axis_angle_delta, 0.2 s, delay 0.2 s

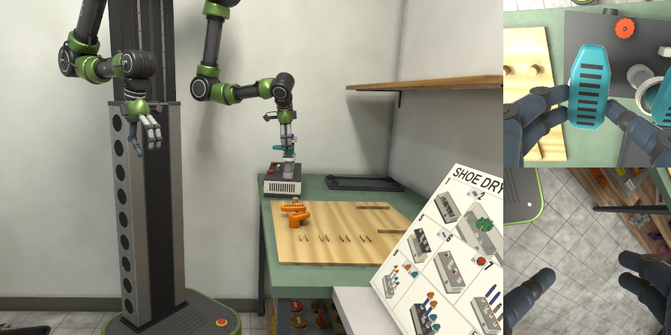R 198 -220 239, 37 0 -93, 93 0 37, 60, tips 0 -39 145, 12 38 146, -12 38 146. L 320 325 201, 9 4 -100, -52 85 -2, 29, tips 0 23 144, 12 -23 146, -12 -23 146. Base. Camera 1068 -803 396, -62 76 -21, 77 64 1

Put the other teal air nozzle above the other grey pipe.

right position: 0.0 0.0 0.0; gripper: 6.0; thumb: 0.0 0.0 0.0; index: 0.0 0.0 0.0; middle: 0.0 0.0 0.0
left position: 0.0 0.0 -2.6; rotation: -0.70 0.69 -0.17 0.2; gripper: 1.4; thumb: 0.0 -2.1 -0.8; index: 0.0 2.0 -0.7; middle: 0.0 1.9 -0.6
